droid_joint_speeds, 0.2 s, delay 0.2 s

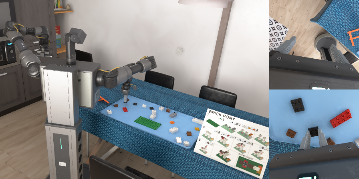R joints 102 42 -123 112 -63 -1 67, 473 -311 52, 0 0 -100, -100 0 0, 25. L joints -31 134 40 115 -72 33 147, 445 390 311, 0 0 -100, 0 -100 0, 110. Torso joints 674. Base. Camera -1428 -602 1025, 91 10 -41, 14 -99 7

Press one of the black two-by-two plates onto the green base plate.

[0.01, 0.81, 0.06, 0.43, -0.29, -0.20, -0.02, 0.87, 0.00, -0.01, -0.01, 0.00, 0.00, -0.01, -0.01, 0.00, 0.001, 0.000, 0.000, 0.00]
